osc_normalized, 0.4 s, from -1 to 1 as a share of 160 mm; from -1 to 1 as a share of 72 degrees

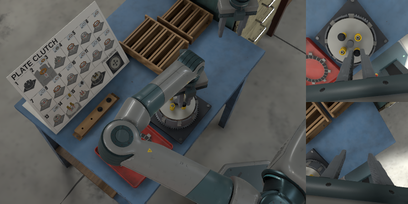R 515 -275 978, 0 0 -100, -70 -72 0, 60. L 491 25 891, 0 0 -100, -55 -84 0, 18. Camera 191 574 2140, 28 -34 -90, -77 -63 0

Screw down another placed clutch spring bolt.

[0.000, 0.000, 0.000, 0.000, 0.000, 0.000, 0.06, 0.004, 0.000, 0.001, 0.002, 0.001, 0.665, 0.72]
